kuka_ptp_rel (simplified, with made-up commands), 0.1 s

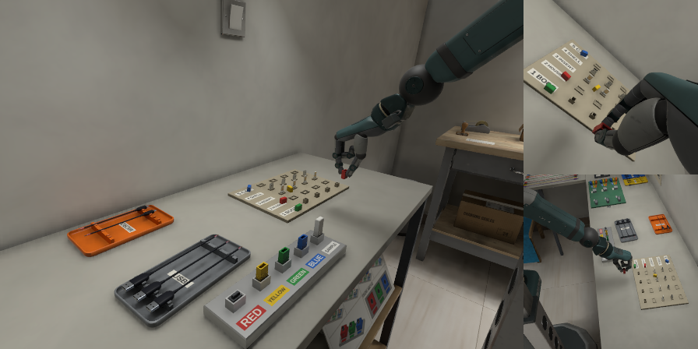R joints 94 10 124 8 0, 38 -498 104, 0 -3 -100, -8 -100 3, 0, tips 15 37 124, 16 57 125, 7 45 65. Torso joints 517. Base. Camera 678 -226 328, -72 -60 -35, -65 76 5

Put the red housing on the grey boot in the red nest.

PTP_REL {A1 0.04, A2 -1.83, A3 2.14, A4 -0.32, A5 -0.03}
GRIP(0.4)
